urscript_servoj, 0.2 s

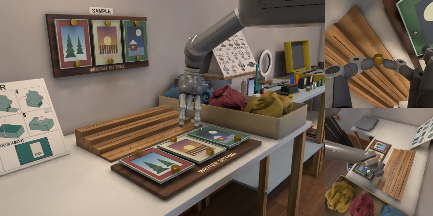R joints 84 91 56 97 98 -53 81, 510 -327 81, 19 4 -98, -61 78 -9, 17, tips 0 -22 158, 30 103 172, 0 19 160, -30 103 172. Torso joints 993. Camera 16 666 401, 50 -83 -25, -86 -51 -3
servoj([1.4678, 1.5821, 0.9789, 1.6919, 1.7021, -0.9209, 1.4099])
rq_move(226)
set_thumb([0.000, -0.022, 0.158])
set_index([0.030, 0.103, 0.172])
set_middle([0.000, 0.019, 0.160])
set_ring([-0.030, 0.103, 0.172])
set_torso([0.993])

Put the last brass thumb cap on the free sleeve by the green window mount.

servoj([1.4784, 1.5663, 0.9753, 1.7401, 1.6464, -0.9427, 1.0810])
rq_move(251)
set_thumb([0.000, -0.019, 0.157])
set_middle([0.000, 0.015, 0.158])
set_torso([0.989])
